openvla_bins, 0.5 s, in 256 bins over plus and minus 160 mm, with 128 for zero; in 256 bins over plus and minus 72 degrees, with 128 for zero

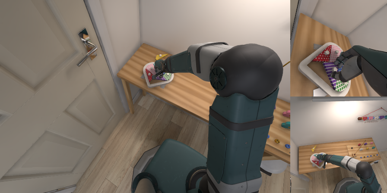R 86 -135 803, 8 45 89, -30 -84 45, 23, tips 15 28 125, 24 65 125, 6 66 126. Camera 689, 0 -46 -89

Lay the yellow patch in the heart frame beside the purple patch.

135 53 145 125 129 139 72 128 129 128 128 128 128 128 127 128
